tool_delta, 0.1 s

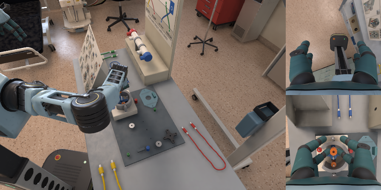R -138 708 633, -15 90 41, 94 0 34, 31, tips 18 -24 131, 19 24 131, -19 15 129, -19 -15 129. L -694 492 802, 0 100 0, 99 0 -16, 112, tips 19 66 131, 19 -66 131, -19 -66 131, -19 66 131. Base. Camera 848, 0 78 63, 100 0 0

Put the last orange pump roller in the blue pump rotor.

R497499510501500498501t500500500i500500500m500488495r500512495 L500500500500500500500 B500500500
